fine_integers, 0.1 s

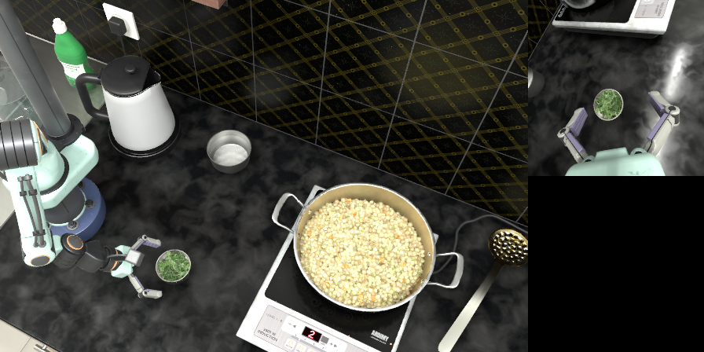R 308 -18 110, 48 47 -74, 63 -78 -9, 92. Camera 736 -258 1144, -30 44 -85, 84 55 -2
30794,-1760,10951,-25327,-8451,-9198,9200

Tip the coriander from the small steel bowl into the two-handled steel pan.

30838,-1656,9556,-25327,-8445,-9199,5198
